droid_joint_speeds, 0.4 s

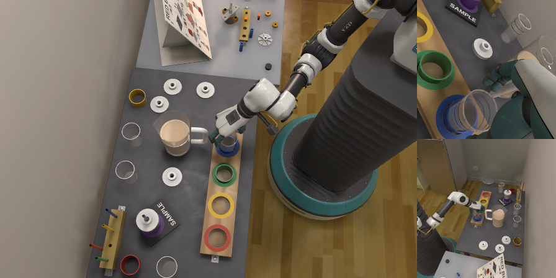R joints 3 14 109 -5 -80 30, 442 -341 120, -2 -1 -100, 89 -46 -1, 75, tips 15 2 125, 24 92 125, 6 92 126, -10 41 65, -22 39 60. Torso joints 444. Base. Camera 838 -123 1275, -28 -22 -93, -61 80 0

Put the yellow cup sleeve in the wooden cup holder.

[0.23, 0.11, 0.34, 0.13, -0.56, -0.04, 0.21, 0.000, 0.000, 0.000, 0.000, 0.000, 0.000, 0.000, 0.000, 0.000, 0.000, 0.000, 0.000, 0.000, 0.000, 0.000, 0.000, 0.000, 0.000, 0.000]
